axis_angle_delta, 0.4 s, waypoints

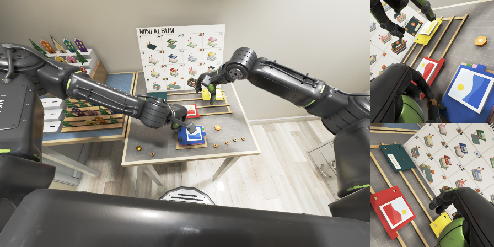R 518 -43 129, -1 0 -100, 79 61 -1, 74, tips 15 2 125, 24 91 126, 6 92 125, -10 40 66, -21 39 59. L 399 54 63, 0 0 -100, -93 37 0, 4, tips 18 -33 106, 18 -59 108, 7 -45 62, -10 -43 56, -22 -41 51. Base. Head 5 57. Camera 94 6 548, 55 5 -84, 9 -100 0

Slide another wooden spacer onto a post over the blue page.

right position: 0.0 0.0 0.0; gripper: 7.5; thumb: 0.1 0.0 0.0; index: 0.0 -0.1 -0.1; middle: 0.0 -0.1 0.0; ring: 0.0 0.0 0.0; little: 0.1 0.0 -0.1
left position: 0.0 0.0 -1.1; gripper: 0.0; thumb: 0.1 -0.5 -0.3; index: 0.1 0.6 -0.3; middle: 0.0 0.0 0.0; ring: 0.0 0.0 0.0; little: 0.1 0.1 0.1
base: 0.0 0.0 0.0
